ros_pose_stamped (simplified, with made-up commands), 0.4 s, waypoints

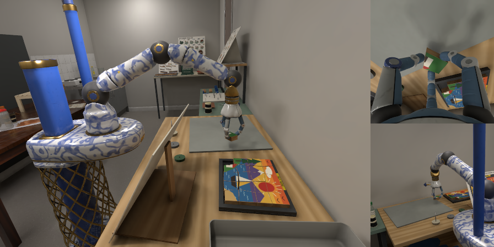R 650 25 71, -2 0 -100, 56 -83 -1, 39, tips 0 -26 145, 25 12 145, -25 12 146. Base. Camera 531 -817 448, -10 93 -35, 99 8 -6
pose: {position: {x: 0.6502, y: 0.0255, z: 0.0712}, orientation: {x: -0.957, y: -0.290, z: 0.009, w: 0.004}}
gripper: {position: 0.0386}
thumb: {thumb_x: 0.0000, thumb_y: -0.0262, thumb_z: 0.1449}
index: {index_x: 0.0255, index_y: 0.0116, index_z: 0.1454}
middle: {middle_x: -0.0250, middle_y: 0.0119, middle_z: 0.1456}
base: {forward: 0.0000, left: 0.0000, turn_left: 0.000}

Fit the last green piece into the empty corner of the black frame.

pose: {position: {x: 0.6428, y: -0.0154, z: 0.0765}, orientation: {x: -0.843, y: -0.538, z: 0.012, w: 0.004}}
gripper: {position: 0.0242}
thumb: {thumb_x: 0.0000, thumb_y: -0.0260, thumb_z: 0.1445}
index: {index_x: 0.0181, index_y: 0.0101, index_z: 0.1432}
middle: {middle_x: -0.0178, middle_y: 0.0106, middle_z: 0.1433}
base: {forward: 0.0000, left: -0.0003, turn_left: 0.000}
